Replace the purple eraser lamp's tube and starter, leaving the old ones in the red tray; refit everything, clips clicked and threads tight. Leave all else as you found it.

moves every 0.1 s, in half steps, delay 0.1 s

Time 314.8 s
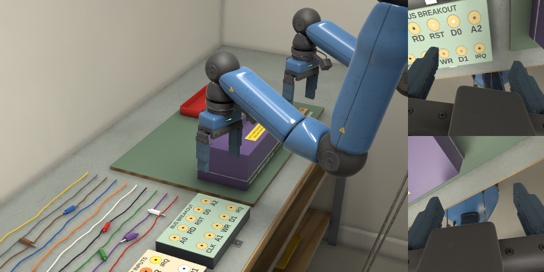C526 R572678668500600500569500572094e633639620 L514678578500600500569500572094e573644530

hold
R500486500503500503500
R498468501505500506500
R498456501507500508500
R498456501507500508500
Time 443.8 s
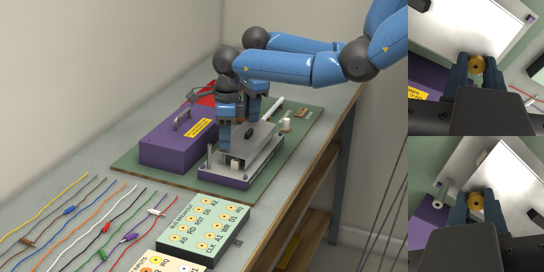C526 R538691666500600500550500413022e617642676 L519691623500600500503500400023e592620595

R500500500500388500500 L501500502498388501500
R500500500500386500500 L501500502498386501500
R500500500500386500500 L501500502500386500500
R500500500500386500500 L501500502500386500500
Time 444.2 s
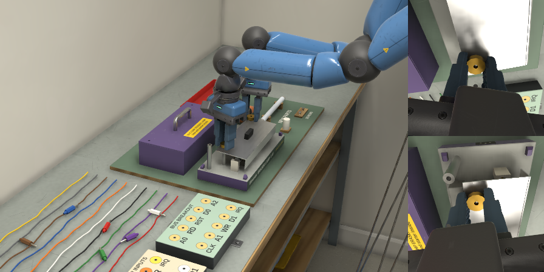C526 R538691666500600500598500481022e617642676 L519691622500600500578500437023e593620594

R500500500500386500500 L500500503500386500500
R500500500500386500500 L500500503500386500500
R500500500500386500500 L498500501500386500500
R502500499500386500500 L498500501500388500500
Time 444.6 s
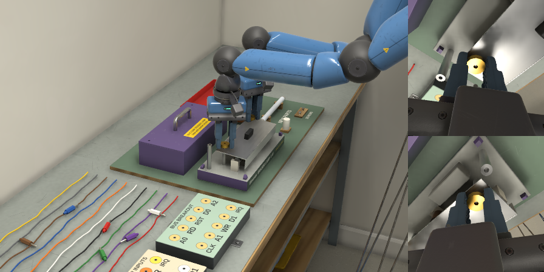C526 R538691666500600500577500563022e617642676 L519691622500600500598500520023e593620594

R502500499500386500500 L498500501500388500500
R500500500500388500500 L498500501500386500500
R500500500500386500500 L498500501500386500500
R500498500500386500500 L498500501500386500500
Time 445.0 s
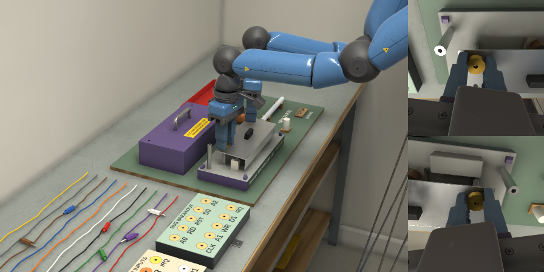C526 R538691666500600500501500600022e617642676 L519691623500600500548500588023e593620594

R500498500500388500500 L498500501500386500500
R500500500500388500500 L498500501500386500500
R500500500500386500500 L498500501498386501500
R500500500500386500500 L498500501498386501500
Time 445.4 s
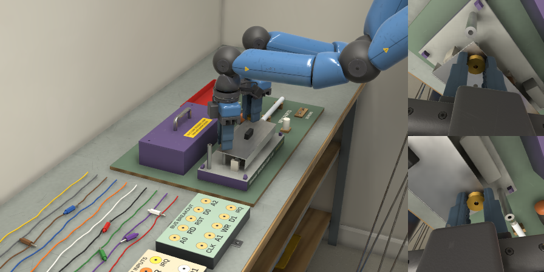C526 R538691666500600500424500566022e617643676 L519691623500600500464500593023e593620594

R500500500500386500500 L498500501500388500500
R500500500500386500500 L498500501500388500500
R500500500500386500500 L500500500500386500500
R500500500501386502500 L500500500500386500500
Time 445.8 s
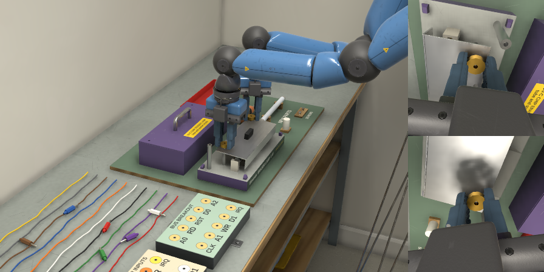C526 R538691666500600500401500484022e617642676 L519691623500600500405500533023e593620595

R502498499501394502500 L500500500500394500500
R502498499500436500500 L500498500500434500500
R500496500500478500500 L500496500
R500494500 L500494500
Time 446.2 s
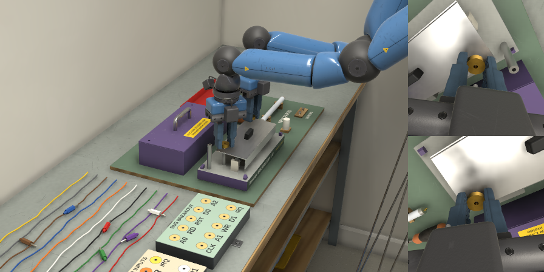C526 R538691666499600500436500423022e617643676 L519691623500600500407500462023e593620595

R500492500 L500492500500500500500
R500490500 L500490500
R500490500 L500490500
R500488500 L502488499
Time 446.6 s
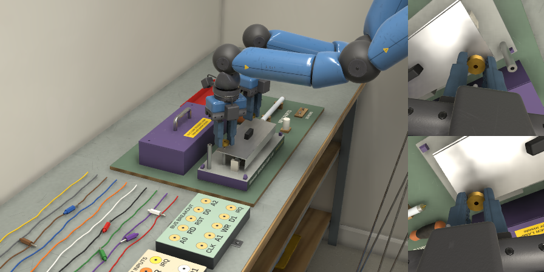C526 R538689666499600500437500422022e617643676 L519689623500600500408500461023e593620594

R500486500 L502486499
R500488500 L500488500
R502492499 L500492500
R502494499 L500494500
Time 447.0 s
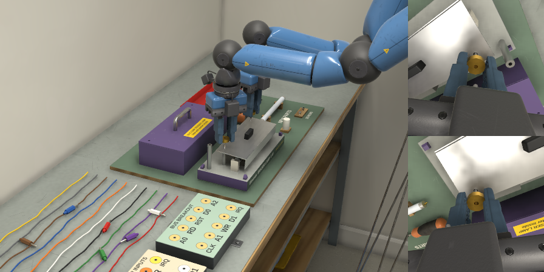C526 R538687666499600500437500422022e617642676 L519687623500600500408500461023e593620594

hold
hold
R501500502
R504500502 L503500497500498500500
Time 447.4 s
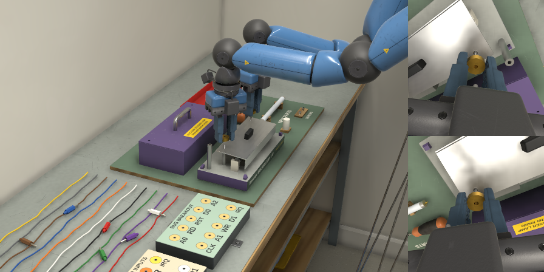C526 R538686666499600500437500422022e617642676 L518686623500600500408500461023e593620594

R519500507500496500500 L513496481500490500500
R540500513500494500500 L522494462500482500500
R560502517500490500500 L534496444500474500500
R574508521502488499500 L541500432500466500500
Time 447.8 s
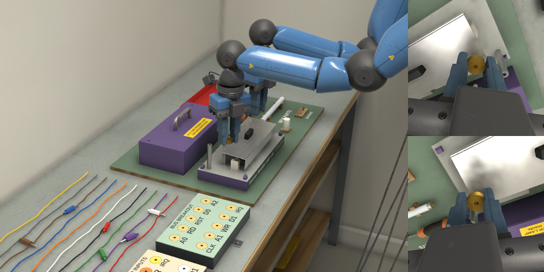C526 R544687668499600500440499420022e621644677 L522685617500600500412500452023e596624592

R578518522502488499500 L543510428500462500500
R575528522500486500500 L540524430499462498500
R567540522500486500500 L535542437499462498500
R560550520500488500500 L529556445500462500500
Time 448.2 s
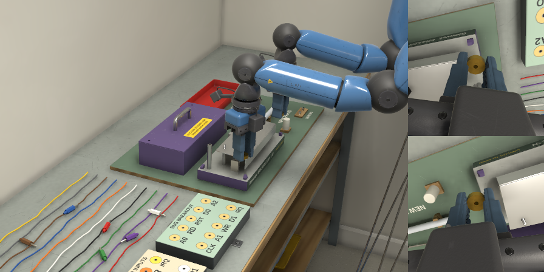C526 R561691672499600500448500414022e638646679 L531689601500600500429500429023e607633583

R549560516500488500500 L520568462498462501500
R537566512500486500500 L513574478498462501500
R522560507500488500500 L506566489500470500500
R508548503500494500500 L502554496500480500500
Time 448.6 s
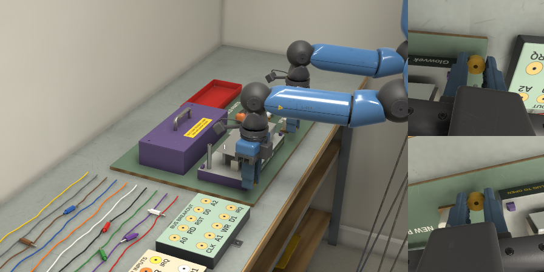C526 R571705676500600500457500410022e650646680 L535704594500600500453500412023e613637579

R501534502 L498538501500488500500
R500524500500498500500 L500524503
L500510500
hold
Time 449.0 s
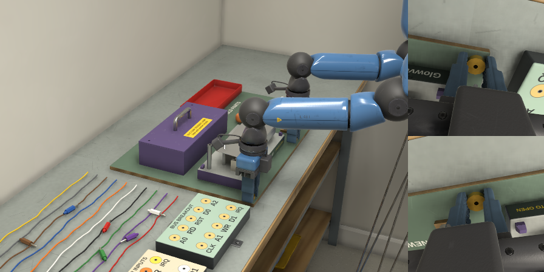C526 R571712676500600500459500409022e651645680 L535712594500600500459500409023e612636579

R500500500
hold
L500500500
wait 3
R499500498500500500510 L499500498500500500510
L499500498500500500509
R500500500
